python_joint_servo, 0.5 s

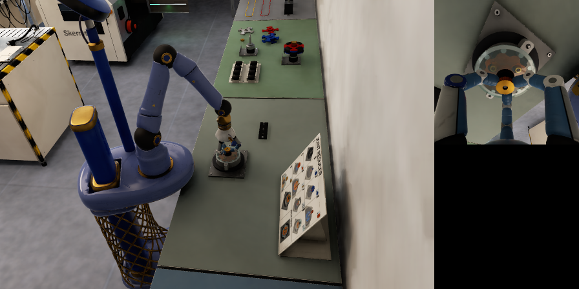R joints -49 27 -44 131 34 35 173, 392 65 83, -1 1 -100, -97 25 1, 24, tips 0 -23 132, 15 10 132, -16 10 132. Torso joints 585. Base. Camera 257 -1249 1249, 5 76 -65, 98 -15 -9
arm.servo_j([-0.860, 0.464, -0.769, 2.280, 0.599, 0.608, 3.023])
arm.gripper.move(0.024)
arm.move_thumb(0.000, -0.023, 0.132)
arm.move_index(0.015, 0.010, 0.132)
arm.move_middle(-0.016, 0.010, 0.132)
torso.move(0.585)
base.move(0.000, 0.000, 0.000)

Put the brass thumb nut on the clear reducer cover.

arm.servo_j([-0.905, 0.484, -0.827, 2.280, 0.655, 0.620, 2.736])
arm.gripper.move(0.026)
arm.move_thumb(0.000, -0.024, 0.132)
arm.move_index(0.016, 0.010, 0.132)
arm.move_middle(-0.017, 0.010, 0.133)
